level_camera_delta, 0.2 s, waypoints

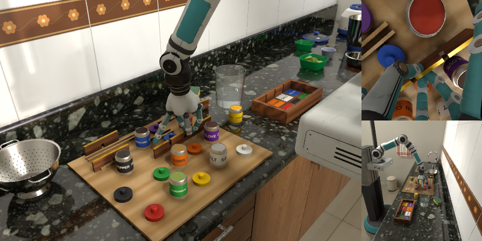R 5 556 897, 12 99 12, 69 0 -72, 4, tips 0 -9 146, 107 -35 135, 6 9 146, -5 9 146, -107 -35 134. Base. Camera 1463, -2 50 86, 100 3 0

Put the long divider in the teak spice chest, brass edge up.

R503472501501509502509t500525481i494502505m487481484r515479482l506502505
